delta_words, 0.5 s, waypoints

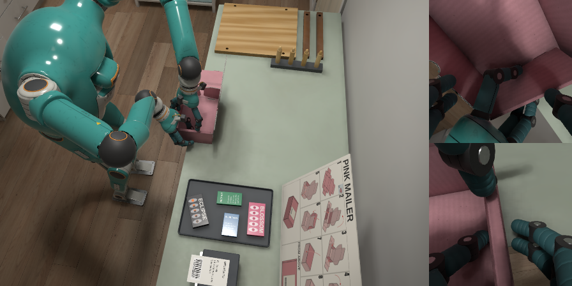R -126 1068 660, 55 83 -11, -26 4 -97, 24, tips 0 -21 145, 12 20 147, -12 20 147. L -134 1002 701, -14 98 -11, 70 2 -72, 100, tips 0 59 146, 12 -58 147, -12 -58 147. Base. Camera 1095, -3 86 51, 100 3 0

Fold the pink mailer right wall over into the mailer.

R left 1 up 1 near 1 ccw 6 close 24t500525488i500480492m500480492 L down 19 away 6 tipaway 4 ccw 1 tipleft 3 open 1t500500501i500500500m500500500 B500500500
